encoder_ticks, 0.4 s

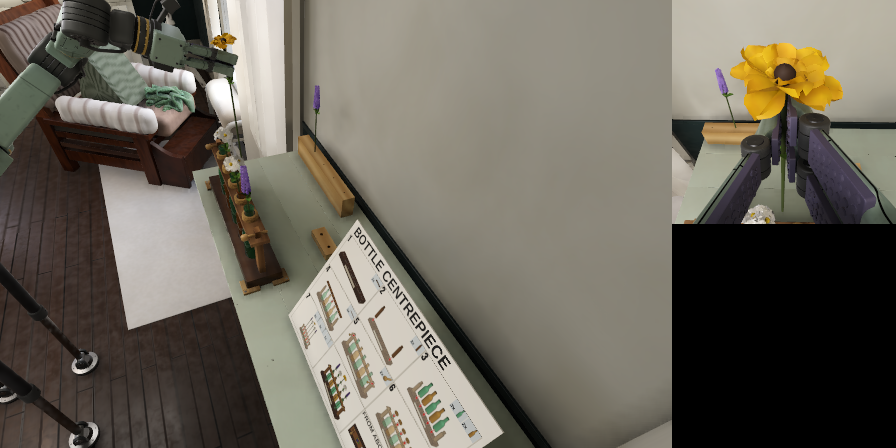R joints -50 110 54 109 -61 -87 119, 806 -57 453, 91 2 -40, 2 -100 0, 2. Torso joints 605. Base. Camera 664 -871 781, 34 63 -70, 91 -41 6
1484,3295,2658,3288,1351,1054,3401,2,605,0,0,2048

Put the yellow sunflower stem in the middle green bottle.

1495,3302,2648,3340,1344,1019,3355,0,605,0,0,2048
